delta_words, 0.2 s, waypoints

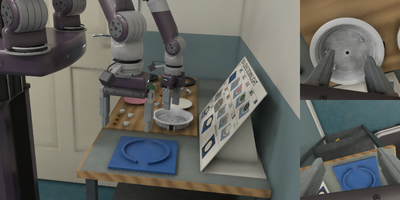R -43 334 715, 0 100 0, -98 0 22, 94. L 98 469 1185, -1 100 1, 59 -1 81, 54. Base. Camera 553, 1 36 93, 100 -4 0

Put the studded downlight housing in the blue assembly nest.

R right 0 L right 6 down 3 near 12 tipnear 1 cw 1 B500500500
